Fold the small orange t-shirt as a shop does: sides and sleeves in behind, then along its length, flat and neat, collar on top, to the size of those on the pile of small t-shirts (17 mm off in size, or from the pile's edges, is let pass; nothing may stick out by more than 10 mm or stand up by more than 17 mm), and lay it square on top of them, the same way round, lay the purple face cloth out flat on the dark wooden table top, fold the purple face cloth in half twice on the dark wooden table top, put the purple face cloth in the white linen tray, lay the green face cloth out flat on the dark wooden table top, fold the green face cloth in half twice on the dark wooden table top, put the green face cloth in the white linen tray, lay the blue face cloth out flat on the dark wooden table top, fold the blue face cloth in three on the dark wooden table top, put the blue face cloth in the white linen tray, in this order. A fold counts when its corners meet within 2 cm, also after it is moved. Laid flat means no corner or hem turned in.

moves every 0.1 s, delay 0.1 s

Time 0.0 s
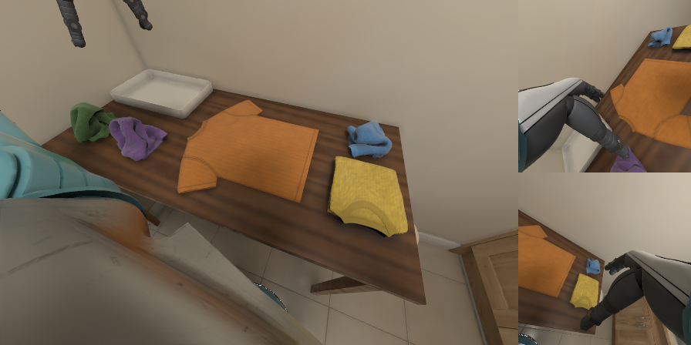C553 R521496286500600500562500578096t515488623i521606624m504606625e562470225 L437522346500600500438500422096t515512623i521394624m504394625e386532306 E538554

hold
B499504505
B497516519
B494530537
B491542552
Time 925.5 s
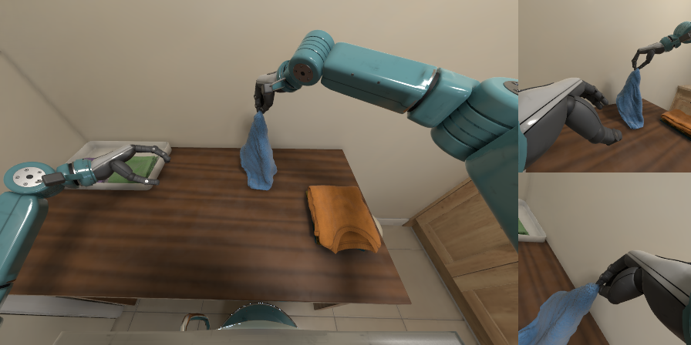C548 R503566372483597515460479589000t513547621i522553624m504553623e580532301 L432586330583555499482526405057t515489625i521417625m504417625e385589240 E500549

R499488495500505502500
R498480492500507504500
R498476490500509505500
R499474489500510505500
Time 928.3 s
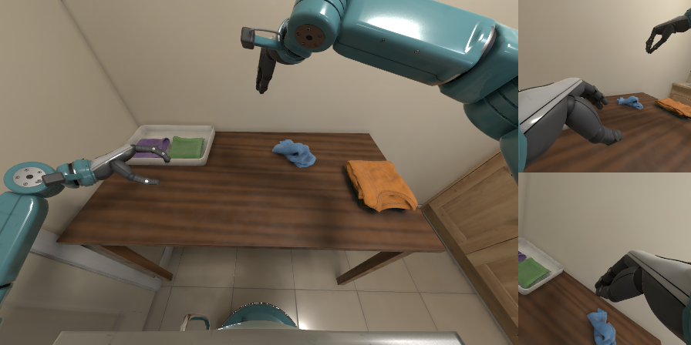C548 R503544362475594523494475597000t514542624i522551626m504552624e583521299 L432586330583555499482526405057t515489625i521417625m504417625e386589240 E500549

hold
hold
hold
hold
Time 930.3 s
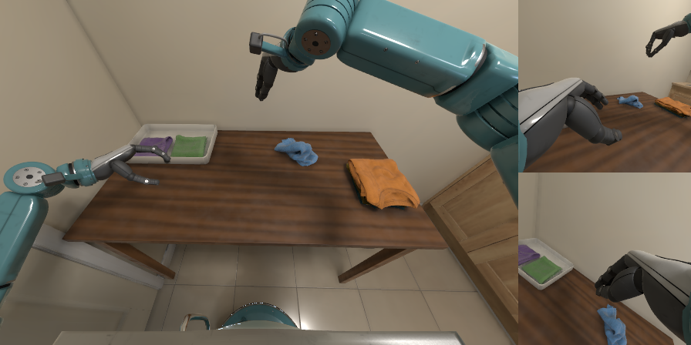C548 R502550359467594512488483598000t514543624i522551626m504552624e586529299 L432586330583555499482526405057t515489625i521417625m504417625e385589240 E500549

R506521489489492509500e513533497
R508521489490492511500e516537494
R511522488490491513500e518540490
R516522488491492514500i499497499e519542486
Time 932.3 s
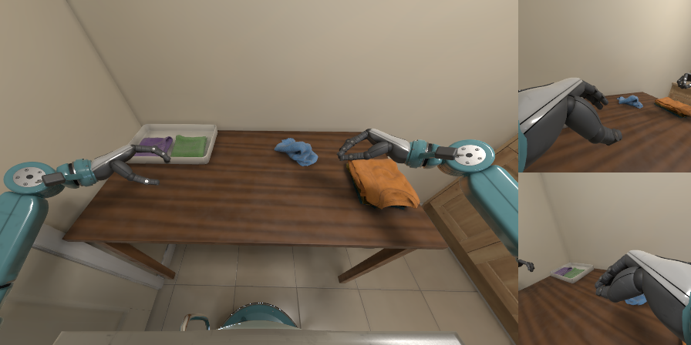C548 R560579334416555498482477596000t514543624i522552626m504552624e621578244 L432586330583555499482526405057t515489625i521417625m504417625e385589240 E500549

R514500494503502499500e507495486
R509500495e506494491
R505500497
R503500499500500500500
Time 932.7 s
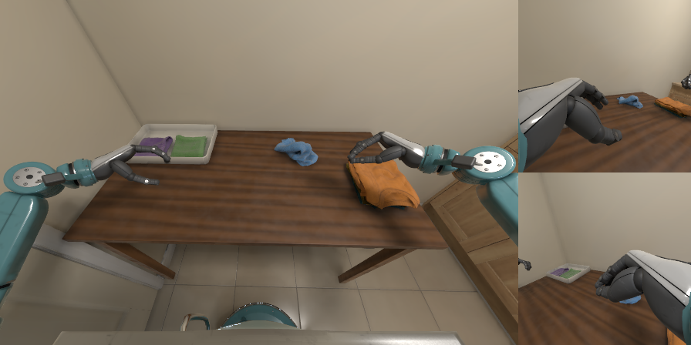C548 R564579332417555501484474595000t514543624i522552626m504552624e623577240 L432586330583555499482526405057t515489625i521417625m504417625e385589240 E500549

hold
hold
hold
Ri499497499 B502498500
B509491500
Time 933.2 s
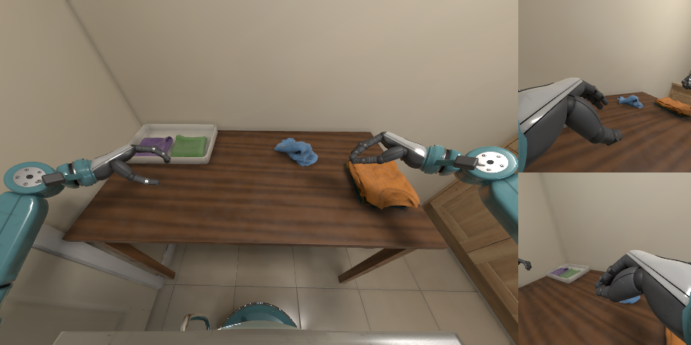C548 R565579332417555501484474595000t514543624i522552626m504552624e623577240 L432586330583555499482526405057t515489625i521417625m504417625e385589240 E500549

R500501501 B520480500
B530471500
B537464500
B541460499
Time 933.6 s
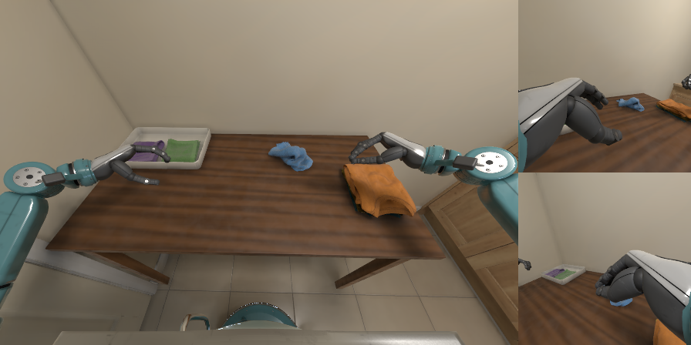C548 R565579332417555501484474595000t514543624i521552626m504552624e621577238 L432586330583555499482526405057t515489625i521417625m504417625e383589238 E500549

B542459499
B539463500
B532469500
B524477500
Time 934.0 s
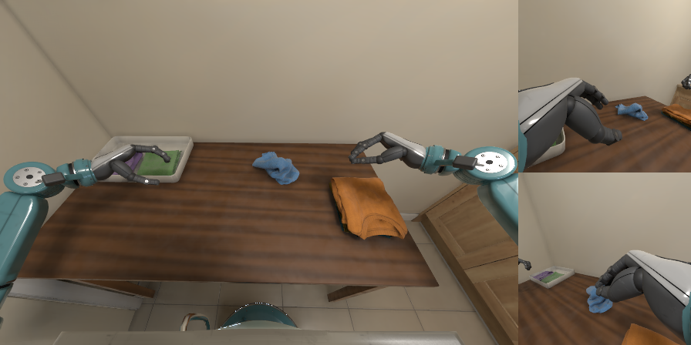C548 R565579332417555501484475595000t514543624i521552626m504552624e622577240 L432586330583556499482526405057t515489625i521417625m504417625e385589239 E500549

B513487500
hold
hold
Rt501502499
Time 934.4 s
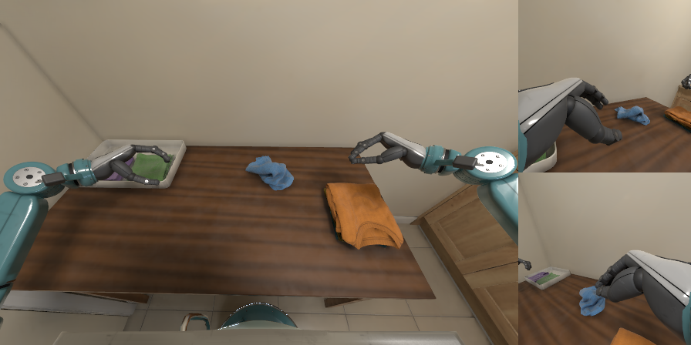C548 R565579332417555501484474595000t514543624i521552626m504552624e623577240 L432586330583555499482526405057t515489625i521417625m504417625e385589240 E500549

hold
Ri500498499
hold
hold
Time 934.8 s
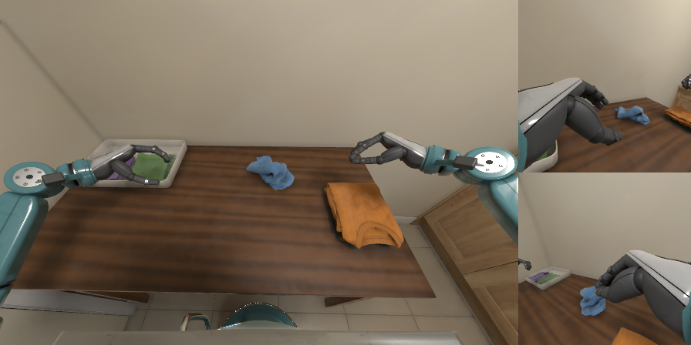C548 R565579332417555501484474595000t514542624i522551625m504552624e623577240 L432586330583555499482526405057t515489625i521417625m504417625e385589240 E500549

Rt501501500i500499500m500501501 L507501504500500502500i500501500
R499500500t501491501i501509502m500509502 L515503508501500505500t500494500i500504500m500502500
R498500500t501480501i501519501m500517501 L524505513501500508500t500498500i500502500
R498500500t501477500i500520501m500519500 L529507517501500510500t500495500i500503500m500502500
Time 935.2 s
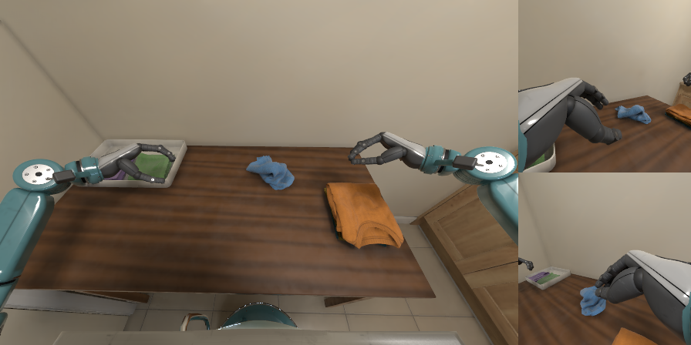C548 R564579332417555501484474595011t515534625i522560627m504561626e623577240 L438588333580561500480525405052t515486625i521420625m504418625e385589244 E500549

R498500500i499516499m500514500 L532509519501500512500t500501500i500499500
R498500500m500508500 L533509519502500512500i500499500m500501500
R497500500t500497500 L532510519502499511500i500499500
R497500500t500499500i499501499 L531511519501499511500
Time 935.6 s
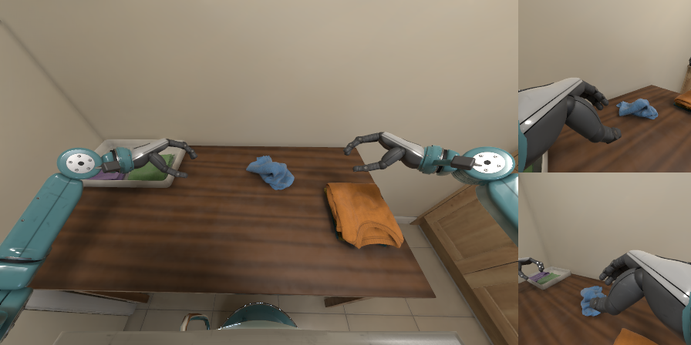C548 R564579332417555501484475595041t515519624i522575626m504575626e623577240 L449592340570572501476524406052t515486625i521419625m504419625e388588252 E500549

R497500500 L530512519501500511500
R498500500 L530512519501500512500
R498500500 L529513519502500511500
R498500500t500497500i500503500m500503499 L529513520502500511500
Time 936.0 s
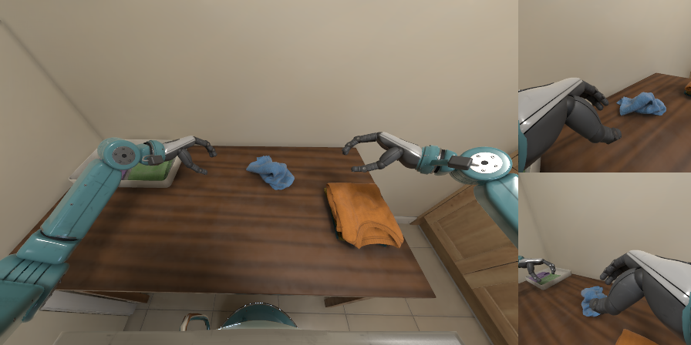C548 R562579332417555501484474595042t515518624i521575625m504575626e623577241 L463598349556583502472521406052t515487625i521419625m504419625e397589266 E500549

R497500500t500493500i500507500m500508499 L528515520501501510500
Rm500507500 L528515520501501509500
R498500500 L527517520501501509500
R498500500 L526518520502501509500
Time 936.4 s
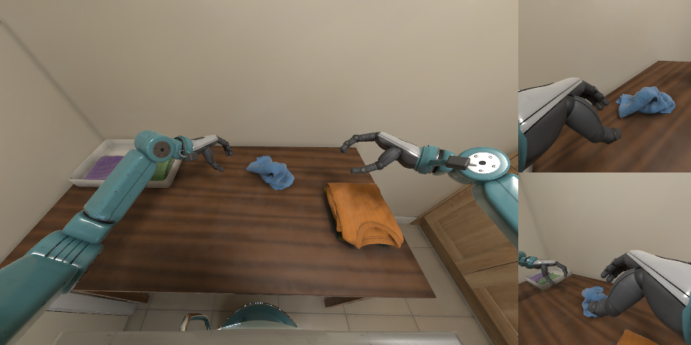C548 R562579332417555501484474595055t515512624i521582625m504582625e623577241 L473604356545589503469519407052t515487625i521419625m504419625e406589273 E500549

R497500500 L526519521502501509500
L526519521501501508500
R498500500 L525520521501501508500
R498500500 L523521520502501509500
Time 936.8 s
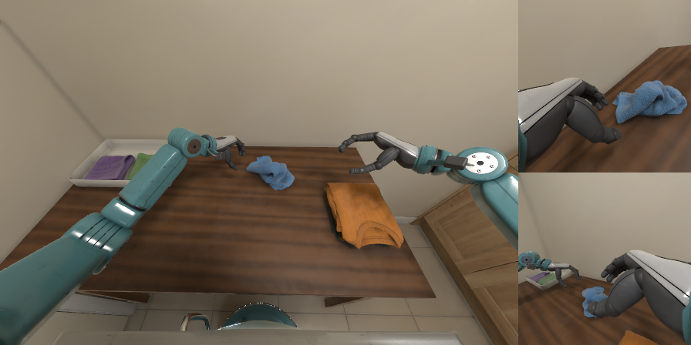C548 R561579332417555501484474595056t515511624i521582625m504583625e622577241 L483612365534594503465516408052t515487625i521419625m504419625e418588282 E500549

R498500500 L519518516501501508500
R498500500 L514512512501501505500
L507506507
L502502502501500501500
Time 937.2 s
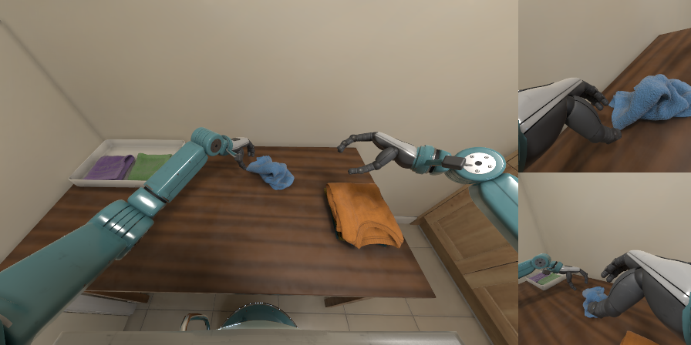C548 R560579332417555501484474595056t515511624i521582625m504583625e622577241 L491619371525597504462514409052t515487625i521419625m504419625e429585288 E500549

hold
hold
hold
L501503501
L502507501
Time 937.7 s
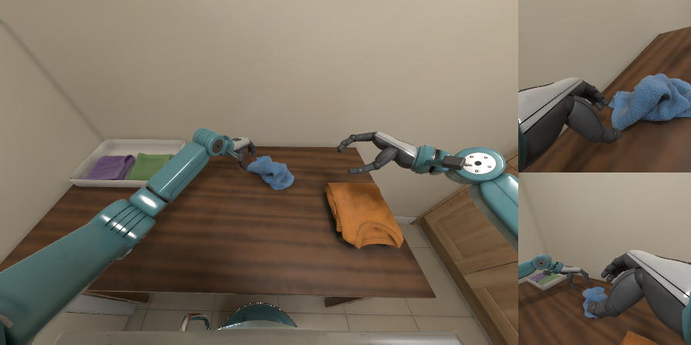C548 R560579332417555501484474595056t515511624i521582625m504583625e622577241 L491619371524597505462514409052t515487625i521419625m504419625e429585288 E500549

L504512501
L504515502
L505516502
L505516502
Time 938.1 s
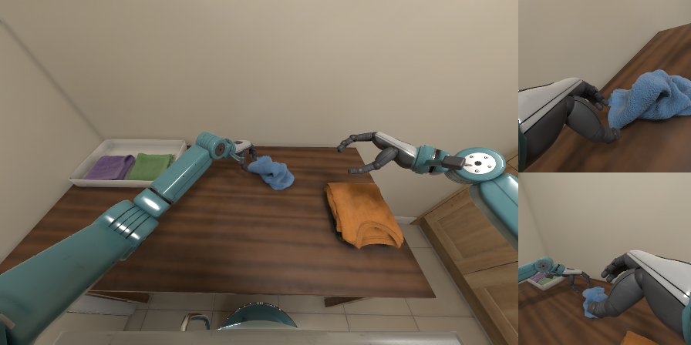C548 R560579332417555501484474595056t515511624i521582625m504583625e622577241 L492624372524597505462514409052t515487625i521419625m504419625e432586287 E500549

L505516502
L505515502
L504513502500499500500
L502510501
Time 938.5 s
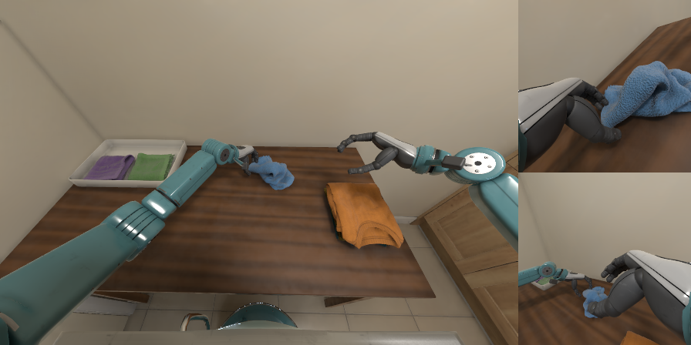C548 R560579332417555501484474595056t515511624i521582625m504583625e622577241 L494630373524597505462514409052t515487625i521419625m504419625e434586287 E500549

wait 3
Lt500497500i500503500m500503500
L500502500i500502500m500501500
Lt501490499i500506500m500503500
Lt501483497i500510498m500505499
